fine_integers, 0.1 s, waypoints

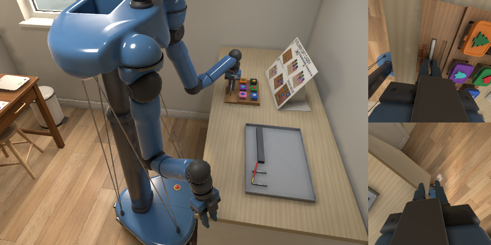R 332 -427 960, 22 -18 -96, -64 -77 0, 28. L 378 530 874, 0 0 -100, 100 0 0, 11. Base. Camera 335 -897 1840, -14 73 -67, 99 17 -1
33150,-42695,96027,28325,-10314,4109,2771,37781,52951,87416,22203,22196,61,1070,0,0,0

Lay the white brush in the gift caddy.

33096,-42636,96024,28432,-10267,4150,2772,38121,50980,90416,22200,22184,130,2869,-1,-3,0
